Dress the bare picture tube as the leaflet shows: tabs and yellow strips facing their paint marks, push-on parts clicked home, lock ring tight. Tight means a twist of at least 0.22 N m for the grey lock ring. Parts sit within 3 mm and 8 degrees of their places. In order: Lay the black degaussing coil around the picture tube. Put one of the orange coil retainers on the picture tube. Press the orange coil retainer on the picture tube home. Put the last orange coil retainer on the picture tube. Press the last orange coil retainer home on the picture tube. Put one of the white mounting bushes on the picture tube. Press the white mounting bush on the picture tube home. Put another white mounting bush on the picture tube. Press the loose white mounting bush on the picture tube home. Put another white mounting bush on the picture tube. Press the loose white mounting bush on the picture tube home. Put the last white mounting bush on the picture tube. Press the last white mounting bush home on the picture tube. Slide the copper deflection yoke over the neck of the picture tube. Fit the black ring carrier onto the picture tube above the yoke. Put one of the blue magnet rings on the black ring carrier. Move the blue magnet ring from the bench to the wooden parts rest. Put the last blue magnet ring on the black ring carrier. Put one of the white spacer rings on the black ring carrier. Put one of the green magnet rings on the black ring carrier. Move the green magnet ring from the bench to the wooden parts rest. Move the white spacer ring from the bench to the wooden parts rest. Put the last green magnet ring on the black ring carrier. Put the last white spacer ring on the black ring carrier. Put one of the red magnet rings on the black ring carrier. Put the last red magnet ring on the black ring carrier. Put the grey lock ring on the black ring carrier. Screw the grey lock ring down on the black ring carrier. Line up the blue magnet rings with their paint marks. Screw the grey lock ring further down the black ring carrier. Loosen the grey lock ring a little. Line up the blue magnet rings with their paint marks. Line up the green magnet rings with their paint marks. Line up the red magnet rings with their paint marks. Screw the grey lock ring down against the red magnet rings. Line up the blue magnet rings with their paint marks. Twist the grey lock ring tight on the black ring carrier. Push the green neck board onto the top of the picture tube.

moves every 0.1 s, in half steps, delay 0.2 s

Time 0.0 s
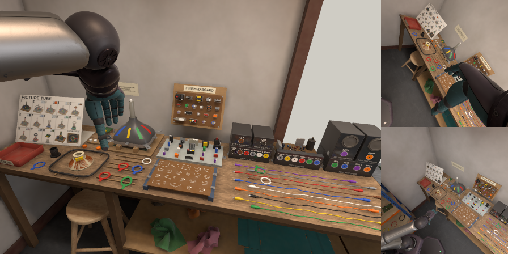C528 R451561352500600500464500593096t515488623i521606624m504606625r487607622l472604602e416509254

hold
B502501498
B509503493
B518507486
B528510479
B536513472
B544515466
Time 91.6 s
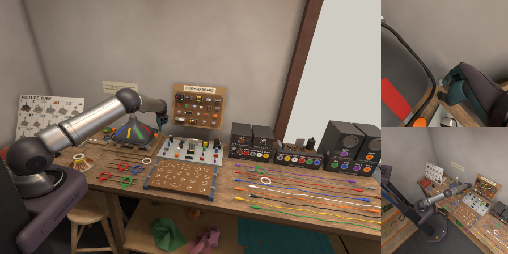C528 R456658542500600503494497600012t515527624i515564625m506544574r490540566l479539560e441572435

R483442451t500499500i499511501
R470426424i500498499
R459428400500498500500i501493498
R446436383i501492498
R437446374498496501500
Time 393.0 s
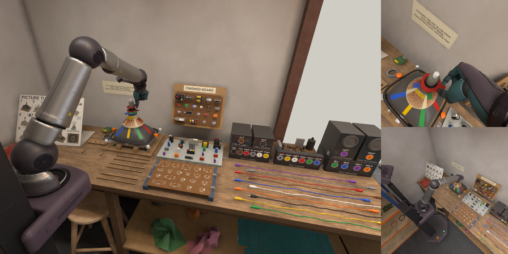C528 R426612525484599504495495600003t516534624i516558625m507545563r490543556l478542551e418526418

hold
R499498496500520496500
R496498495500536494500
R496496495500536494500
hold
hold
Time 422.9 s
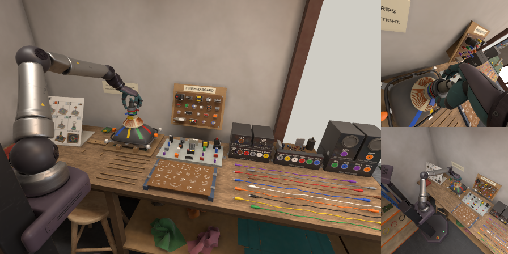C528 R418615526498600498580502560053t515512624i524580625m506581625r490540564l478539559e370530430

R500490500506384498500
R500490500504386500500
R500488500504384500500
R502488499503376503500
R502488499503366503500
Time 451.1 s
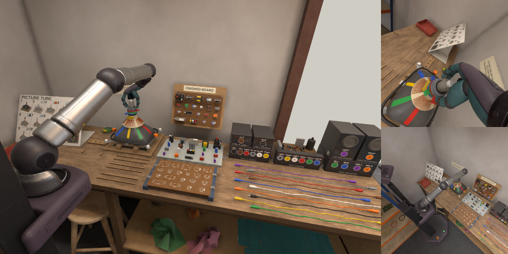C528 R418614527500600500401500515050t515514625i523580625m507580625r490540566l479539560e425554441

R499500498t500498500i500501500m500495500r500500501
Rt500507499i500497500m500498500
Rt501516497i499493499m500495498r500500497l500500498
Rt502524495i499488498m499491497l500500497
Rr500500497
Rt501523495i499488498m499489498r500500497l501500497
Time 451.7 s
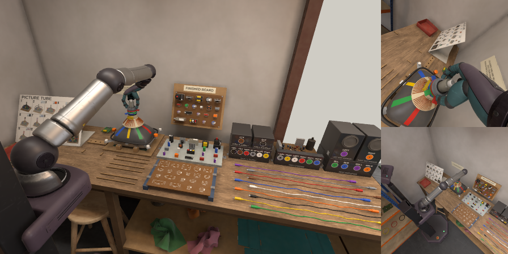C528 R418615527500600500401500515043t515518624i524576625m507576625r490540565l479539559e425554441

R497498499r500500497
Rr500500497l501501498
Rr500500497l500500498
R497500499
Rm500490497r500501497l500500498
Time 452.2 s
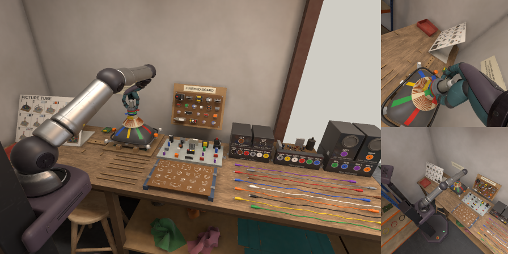C528 R418615527500600500401500515042t515518624i524575625m506576625r490540560l479539554e425555441

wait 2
R497500499500538500500r499501499l500501499
R497500499500578500500e498410439
R497500497500614500500
R497500499500632500500r500501499l500501499
R499500498502642499500
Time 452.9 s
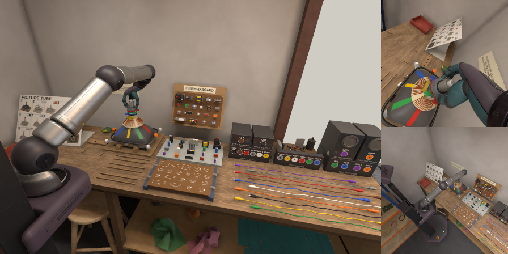C528 R417615527500600500407500537042t516518624i524575625m506575625r490541557l479540552e424544434

R499502498502646499500
R499502498502642499500
R501502497503634501500
R501502497503626501500
R501502497504620499500
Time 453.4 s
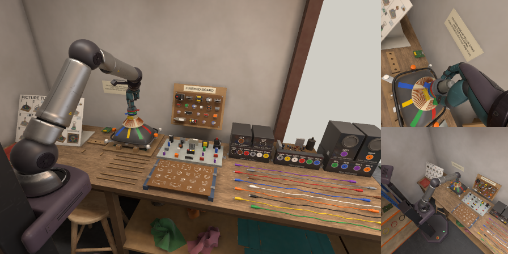C528 R417615527500600498475502597042t514517624i524574625m506575625r490542556l478541551e406525423

R501502497502616499500
R501502497501620497500e302548538
R501500497501628497500t504525494m500491498r500501500
R501498497500636496500
R501498497500642496500
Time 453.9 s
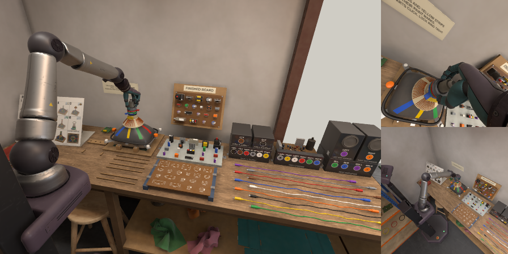C528 R417615527498600499554502584042t513518624i524574625m506575624r490542556l478541551e371528429

R501498497500646496500
R501498497500648496500
R501500497500624496500t502512498i499495499m500495499
R500500496500582496500t501500500i500499500m500499500
R500500496499542498500t501498500i500502500m500502500
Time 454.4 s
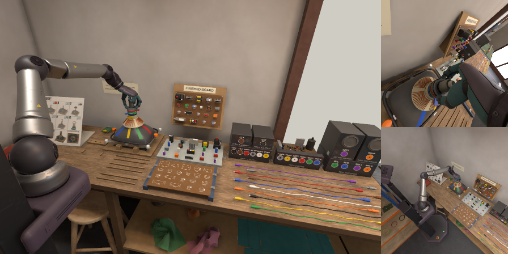C528 R417615527499600500600501504042t513518624i524574625m506575625r490543556l478541551e356552443

Rt501496500i500504500m500504500
Rt501496500i500504500m500504500
Ri500503500
Ri500502500m500501500r500499502l500500502
Rt501500500r500498506l500499503
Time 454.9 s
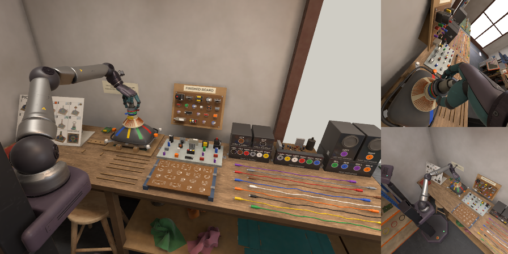C528 R417615527500600500597500478051t514513624i524579625m506580625r490543556l478541551e358556447

R501498497500476500500i500501500r500499505l501498506
R502498499500434500500r500499503
R501498497500392500500r500500502l500500503
R502498495500368500500m500501500r500500502l500500502
R502498495502358499500r500500502l500500502
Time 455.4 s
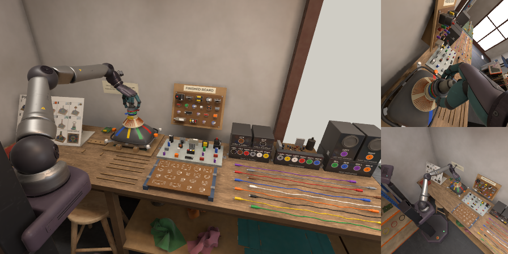C528 R417615527500600500600500496053t515513624i524580625m506580625r490541562l479539557e355550442

R500500496502356499500r500500502
R500500496502362499500r500500502
R499498498504370499500l500500501
R499494498504378500500r500499501
R500490500504382500500r500499501
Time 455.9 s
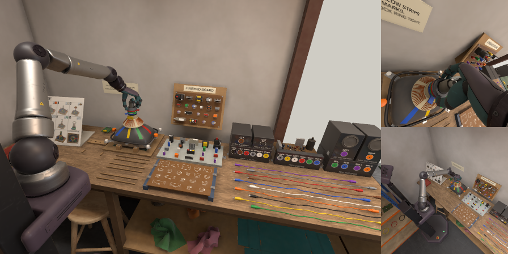C528 R418616526499600498562502578053t515513624i524580625m506581625r490541565l478539559e374527428

R500488500504384500500e679494474
R500486500504380500500e667520487
R502488499505370502500e656546504
R502490499506360504500
R504490499504354505500
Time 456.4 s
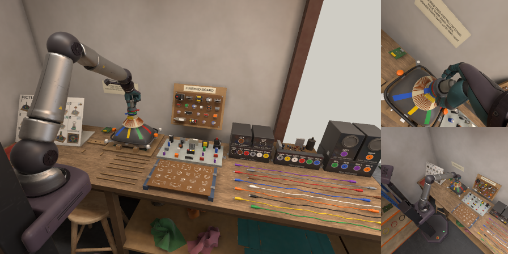C528 R417616526501600498486503599053t515513624i524581625m506581625r490540566l478539560e407526424

R504492499504354505500
R506494498501358504500
R507498495501372504500i500495500m500495500
R506500493499410503500
Ri500495500m500495500
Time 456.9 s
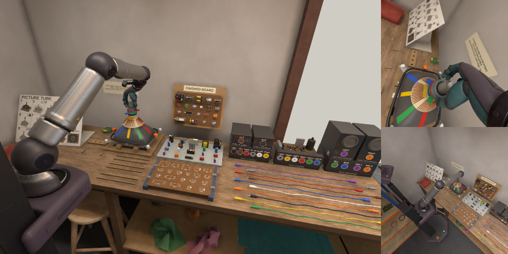C528 R417615527501600500410501544054t515512624i524581625m506581625r490540566l478539560e424547436

Ri500495500m500495500
R500498496t500502500i500499500m500500501
Rt500508500i500497500m500498500r500500499l501500499
R501500497500500500500t501516498i499494499m500495498r500500497l501500497
Rt502523496i499489498m500490497
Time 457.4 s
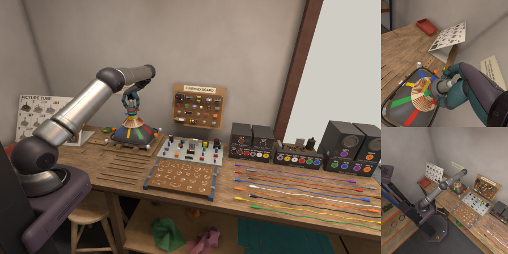C528 R417615527500600500401500515047t515513624i524575625m506576626r490540566l478539560e424554441

Rr500500497
R499498498500510500500t501523496i499486498m500488497r500500497l501500498
R499498498500544500500l501500498
R501498497500582500500t501523495i498487497r500500497l500500498
R501500497502614499500i498488497m499489497r500500497l500500498
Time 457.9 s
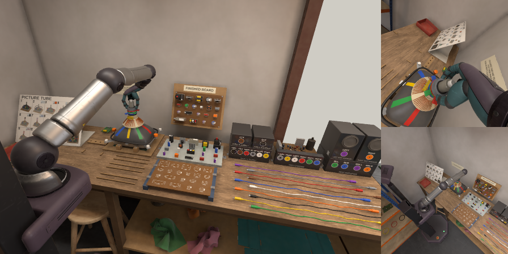C528 R417615527500600500402500518042t515517624i524574626m507574625r490540561l479539556e425552439

R501500497502634499500
R501500497502644499500t502524495r500501498l500501498
R503500497502648499500
R503500497502640499500
R503500497502630499500t504524495r499501499l500501499e344448490
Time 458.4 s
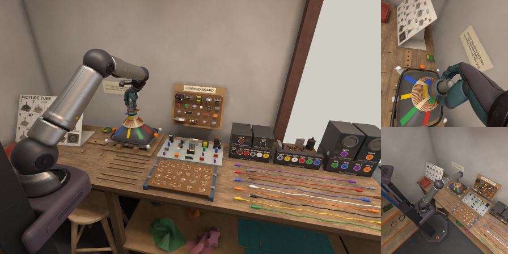C528 R417615527500600499445501583042t514516624i524573625m506574625r491540558l479540553e416530424

R503502497502622499500
R501502497502618499500
R501500497502616499500r500501499l500501499
R501502497501620497500
R499500498499630498500
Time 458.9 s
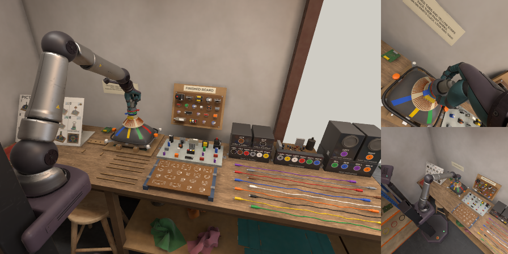C528 R418615527499600499529501596042t515517624i524573625m506574625r490541557l478541552e384524425

R499498498499640496500
R497498499499648496500
R497498499498650494500
R497498499499650496500t501523495m500491498r500501500
R497498499499620496500t501511498i499495499m500496499
